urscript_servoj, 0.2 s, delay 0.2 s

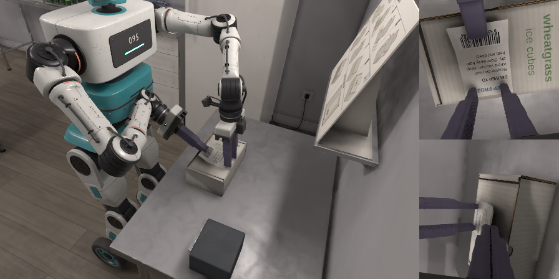R joints 60 16 -108 127 -7 -112 15, 421 -35 97, 88 -1 -47, -47 1 -88, 0. L joints 95 1 -106 70 94 -74 68, 519 -35 93, 10 0 -99, 1 100 0, 36. Torso joints 392. Base. Camera 713 -696 741, -29 71 -64, 91 42 5
servoj([1.0541, 0.2803, -1.8894, 2.2138, -0.1247, -1.9610, 0.2663]) # right
rq_move(255) # right
servoj([1.6507, 0.0182, -1.8508, 1.2183, 1.6472, -1.2973, 1.1845]) # left
rq_move(183) # left
set_torso([0.392])
set_base([0.000, 0.000, 0.0000])

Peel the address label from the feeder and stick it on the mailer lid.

servoj([1.0548, 0.2827, -1.8883, 2.2146, -0.1215, -1.9576, 0.2658]) # right
servoj([1.6420, 0.0176, -1.8629, 1.2184, 1.6427, -1.2808, 1.1868]) # left
